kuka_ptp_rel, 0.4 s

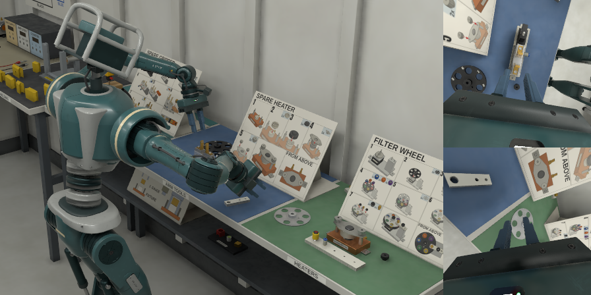R joints 70 96 -93 136 -149 44 -12, 407 -362 101, 71 0 -70, 69 -20 70, 25. L joints 106 32 -107 94 -66 63 -34, 484 60 165, 0 -34 -94, -100 0 0, 30. Torso joints 444. Base. Camera -1005 -1844 1193, 59 69 -42, 77 -64 1

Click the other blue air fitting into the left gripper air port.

R: PTP_REL {A1 2.07, A2 8.81, A3 -1.38, A4 -12.41, A5 21.16, A6 -15.31, A7 0.68}
